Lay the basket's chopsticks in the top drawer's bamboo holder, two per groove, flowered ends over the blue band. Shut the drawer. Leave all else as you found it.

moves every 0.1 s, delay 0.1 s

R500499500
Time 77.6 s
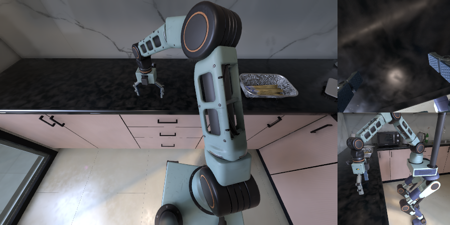C554 R470630378500600500599500486138e520523316

R499493495500498499500
R497483488500494497460
R495472477501488493460
R493467466501482490460
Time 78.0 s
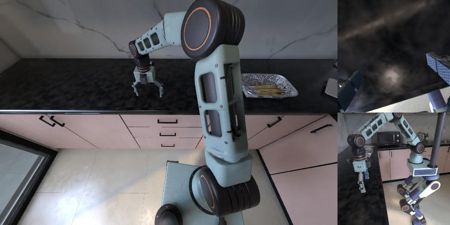C554 R469623373505600501600495495121e519519311

R491470459502478488460
R492481459504477487460
R491492459505476487460
R492498459505476487460
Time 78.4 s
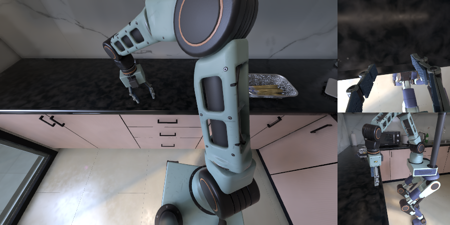C554 R465614356522597512593476528064e514512298

R492500459506476487460
R491501460506476487471
R492505462507476488500
R493511464507476488500
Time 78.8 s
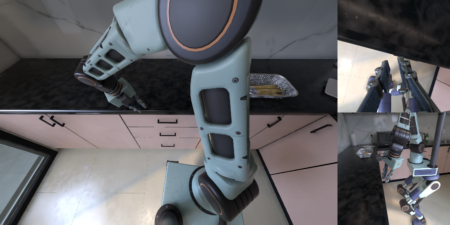C554 R461615338532590531571456555021e509508288

R493519468508476489500
R493528473509476490500
R495537480509476491500e475511501
R497545485510477493500e469517506
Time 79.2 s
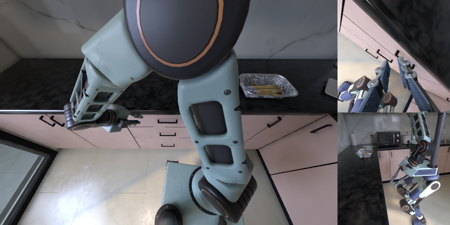C554 R458626327530579554539438568021e500510285

R498543490509481495500
R498532493506486497500
R498517496503492498500
R500506499
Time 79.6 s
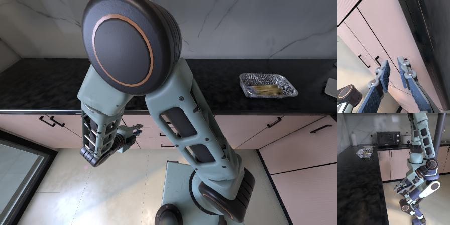C554 R457640323521571568521429568021e489517287

R500501500
hold
hold
B500499500
B500497501
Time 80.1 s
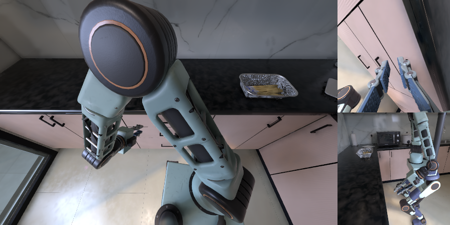C554 R457641323521571567520429568021e489517287

B500493503
B501490505
B501486506
B501483507
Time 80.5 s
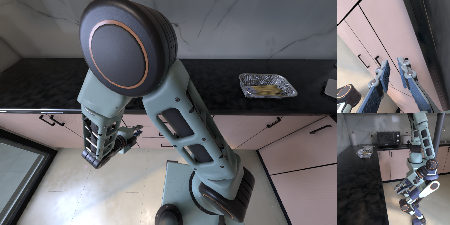C554 R457641323521571567520429568021e490517286

B501480508
B502477509
B502474511
B502472512
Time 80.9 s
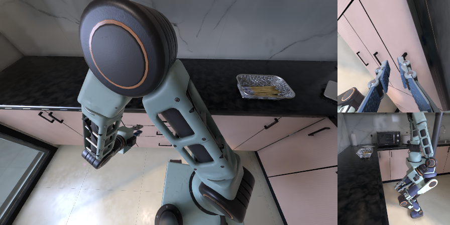C554 R457641323521571567520429568021e490517286

B502470513
B503468514
B503466514
B503464515
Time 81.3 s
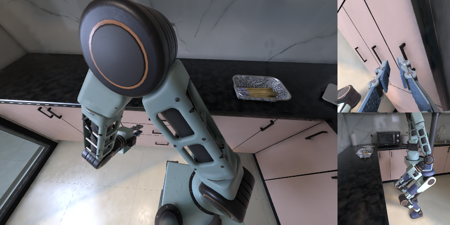C554 R457641323521571567520429568021e491517286

B503463515
B503462516
B503462516
B503462517
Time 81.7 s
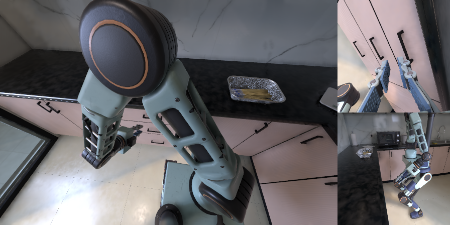C554 R457641323521571567520429568021e491517286

B503461517
B503461516
B503462516
B503463516
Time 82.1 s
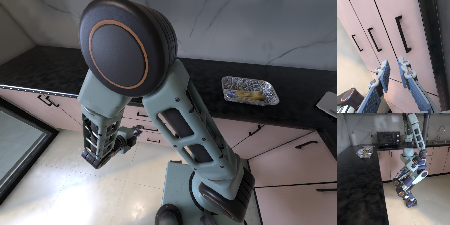C554 R457641323521571567520429568021e490517286

B503464515
B502464515
B502467514
B502469513
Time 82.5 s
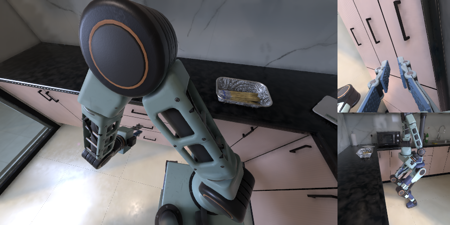C554 R457641323521571567520429568021e490517286

B503471512
B502473511
B502475510
B501478509
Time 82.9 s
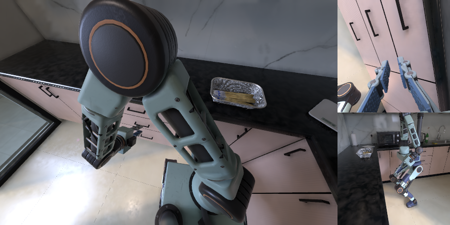C554 R457641323521571567520429568021e490517286

B501482508
B501485507
B501488505
B501491504
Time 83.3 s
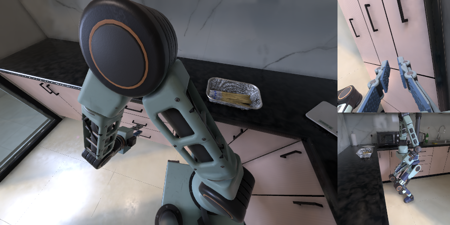C554 R457641323521571567520429568021e489517287

B500494502
hold
hold
hold
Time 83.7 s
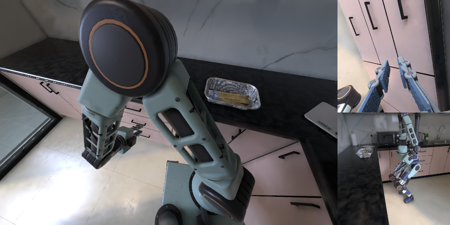C554 R457641323521571567520429568021e489517287

hold
hold
R490500509
R479500519
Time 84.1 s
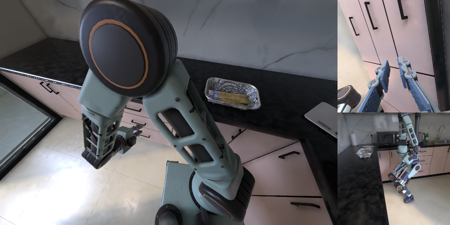C554 R456641325521571568520429568021e488518287

R471501526
R468501528
R466501530
R466500530
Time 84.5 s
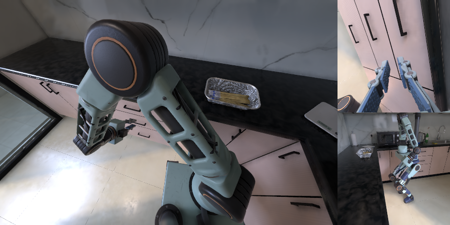C554 R442641337522571567520430568021e484524293

R466500530
R467500530501500501500
R473500525
R480500518
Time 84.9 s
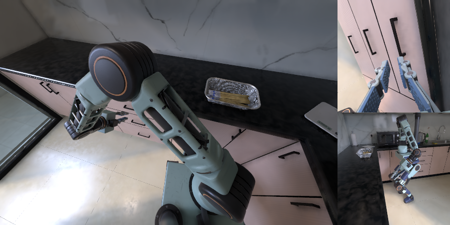C554 R429641349522571567521429568021e478532297

R489500509
hold
hold
hold
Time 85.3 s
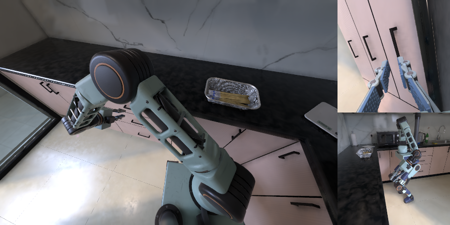C554 R426641351521571568521429567021e477534298

R502507509
R504515520500499500500
R506522528
R507523530500499500500
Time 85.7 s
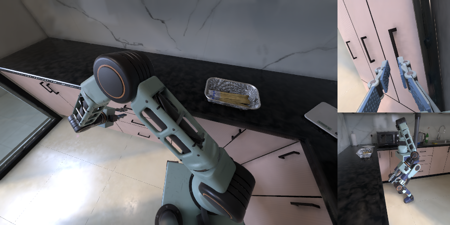C554 R428646359521571568520429568021e477538301

R506522528e501516517
R506519523500499501500
R504515516
R503512512
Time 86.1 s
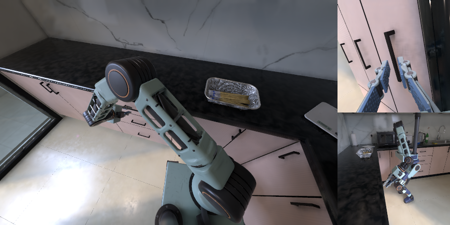C554 R430655369520571568520429568021e477544307

R503510510
R503509508
R501505505
R500502502
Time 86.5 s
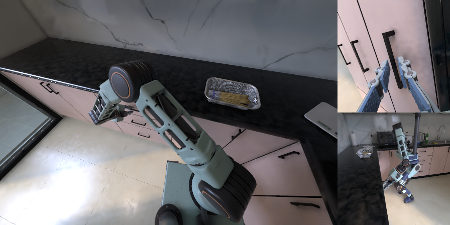C554 R431659372520571568520429568021e477546309

hold
R500500500500500500479
hold
hold
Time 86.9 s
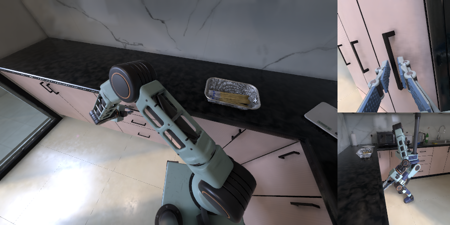C554 R431659372520571568520429568011e477547309

hold
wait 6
R500498500
hold
hold
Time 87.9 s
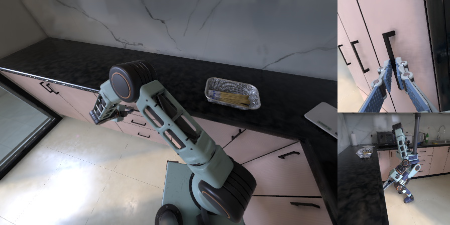C554 R431659372520571568520430568011e477546309

R498498494
R495498483
R491498468
R487498452
R483498438499500500500
